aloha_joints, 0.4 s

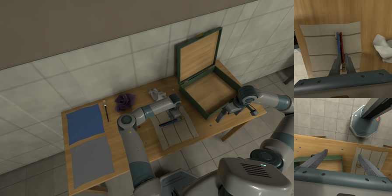R joints 57 72 -39 141 -81 109 -114, 371 -369 249, 0 0 -100, 0 100 0, 128. L joints 81 5 -97 87 81 -81 -3, 572 -90 71, 1 -1 -100, 100 7 1, 18. Torso joints 737. Base. Camera 139 231 1168, 52 -16 -84, -36 -93 -4
[1.417, 0.084, -1.689, 1.517, 1.412, -1.417, -0.052, 0.14, 1.003, 1.263, -0.686, 2.462, -1.409, 1.909, -1.989, 1.00, 0.737, 0.000, 0.000, 0.000]

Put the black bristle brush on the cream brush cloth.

[1.414, 0.285, -1.659, 1.572, 1.353, -1.365, 0.104, 0.16, 1.000, 1.266, -0.686, 2.463, -1.412, 1.906, -1.992, 1.00, 0.738, 0.000, 0.000, 0.000]
